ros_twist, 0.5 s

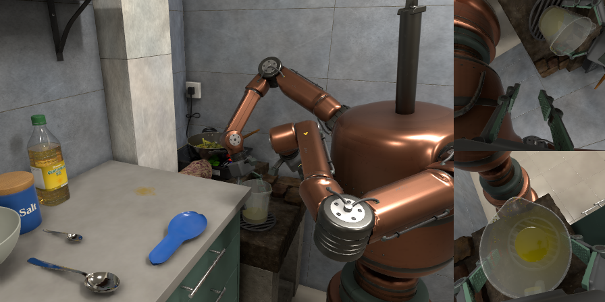R 358 -360 763, -24 34 -91, 85 53 -2, 138. L 263 -204 947, -56 -48 -67, 16 -86 49, 50. Camera 886 718 1428, -33 -88 -35, -93 36 0

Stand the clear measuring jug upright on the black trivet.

right_twist: {linear: {x: 0.024, y: -0.032, z: 0.080}, angular: {x: -0.02, y: 0.01, z: 0.00}}
right_gripper: {position: 0.138}
left_twist: {linear: {x: 0.000, y: 0.000, z: 0.000}, angular: {x: 0.00, y: 0.00, z: 0.00}}
left_gripper: {position: 0.050}
